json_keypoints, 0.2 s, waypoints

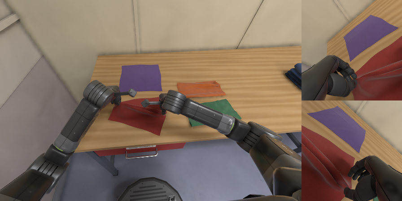R 465 -110 844, 1 0 -100, 100 -6 1, 27, tips 15 26 124, 21 68 125, 4 68 125, -13 68 121, -28 70 109. L 486 110 899, 5 0 -100, -100 0 -5, 0, tips 17 -45 122, 22 -59 126, 4 -58 124, -13 -54 122, -28 -56 109. Base. Head -6 49. Camera 86 -8 1388, 63 -7 -77, -10 -99 0
{"right": {"points": [463.4, -110.1, 963.9, 441.8, -109.0, 843.6, 488.4, -111.8, 844.2], "thumb": [14.5, 26.0, 124.4], "index": [21.2, 67.6, 125.3], "middle": [4.0, 67.8, 125.3], "ring": [-12.7, 68.4, 121.4], "little": [-28.0, 70.3, 109.3]}, "left": {"points": [479.6, 109.8, 1018.8, 475.7, 109.8, 898.5, 495.7, 109.8, 899.5], "thumb": [16.7, -45.0, 122.3], "index": [21.6, -59.5, 125.5], "middle": [3.6, -57.7, 124.2], "ring": [-12.8, -53.5, 121.8], "little": [-27.5, -55.9, 109.2]}, "base": [0.0, 0.0, 0.000], "head": [-0.100, 0.849]}

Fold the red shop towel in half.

{"right": {"points": [458.3, -106.6, 946.7, 434.1, -105.3, 826.3, 486.3, -108.5, 827.1], "thumb": [14.6, 22.2, 124.4], "index": [21.2, 71.4, 125.3], "middle": [4.0, 71.6, 125.3], "ring": [-12.7, 72.1, 121.4], "little": [-27.9, 74.2, 109.3]}, "left": {"points": [479.6, 109.7, 1018.8, 475.8, 109.6, 898.5, 495.8, 109.6, 899.5], "thumb": [17.6, -60.7, 115.2], "index": [19.9, -47.2, 121.2], "middle": [4.0, -54.0, 122.5], "little": [-27.4, -55.9, 109.2]}, "base": [0.0, 0.1, 0.000]}
